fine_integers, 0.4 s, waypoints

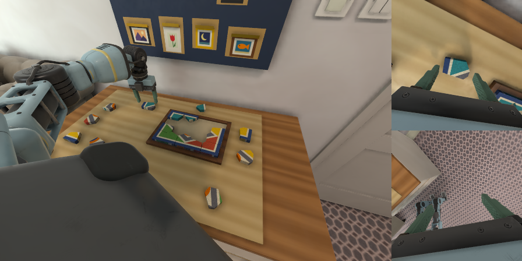R 376 -446 333, 0 0 -100, 0 -100 0, 110. L 492 659 53, 1 0 -100, 59 -81 0, 78. Base. Head 43 46. Camera 196 55 478, 51 48 -71, 68 -73 0
37614,-44604,33301,31415,-1,22,11000,49168,65902,5286,29882,9660,177,7773,0,0,0,7490,7959

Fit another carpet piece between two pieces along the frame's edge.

37617,-44601,33297,31414,-1,20,11000,49209,65949,2567,29882,9662,164,7473,-13,16,0,7488,7958
